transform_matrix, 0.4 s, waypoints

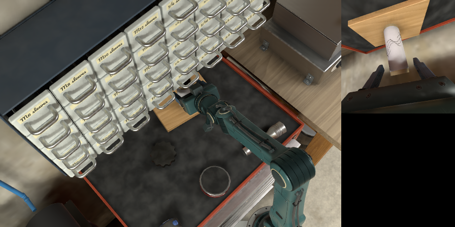R 497 -96 152, 78 -16 -60, 21 98 2, 80. Camera 23 298 1277, 36 -24 -90, -67 -74 -7
matrix: -0.584 0.213 0.783 0.497 0.141 0.977 -0.161 -0.096 -0.799 0.016 -0.601 0.152; gripper: 0.080

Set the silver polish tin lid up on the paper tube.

matrix: -0.743 0.352 0.569 0.410 0.456 0.889 0.045 -0.067 -0.489 0.293 -0.821 0.142; gripper: 0.110
